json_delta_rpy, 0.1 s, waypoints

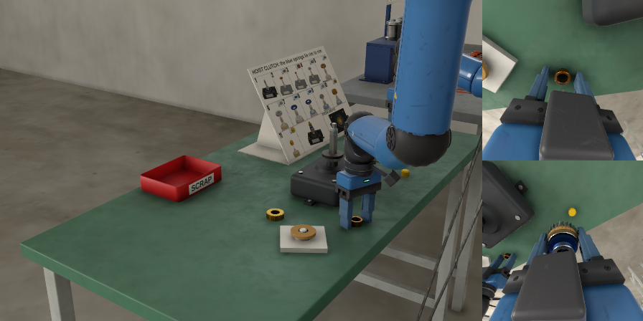R 508 -196 134, 0 0 -100, 1 -100 0, 57. L 370 76 13, 0 0 -100, 0 -100 0, 52. Base. Camera -533 915 650, 80 -47 -37, -51 -86 -1

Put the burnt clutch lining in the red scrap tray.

{"right": {"position": {"x": -0.1, "y": 0.2, "z": 2.2}, "rotation": {"roll": 0.1, "pitch": 0.0, "yaw": -0.4}, "grip": 0.51}, "left": {"position": {"x": 1.1, "y": -0.2, "z": 24.7}, "rotation": {"roll": 0.1, "pitch": -0.2, "yaw": 0.0}, "grip": 0.60}}
